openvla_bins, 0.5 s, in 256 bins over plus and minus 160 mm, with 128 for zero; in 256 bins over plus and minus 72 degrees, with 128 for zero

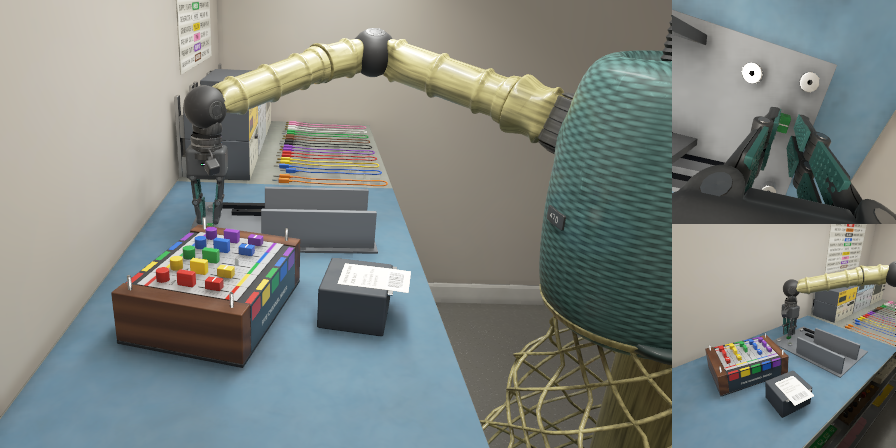R -279 -25 1246, -5 93 37, -100 -3 -8, 21. Base. Camera 511, 4 -92 -38

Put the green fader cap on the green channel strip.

129 139 132 128 128 128 48 128 128 128
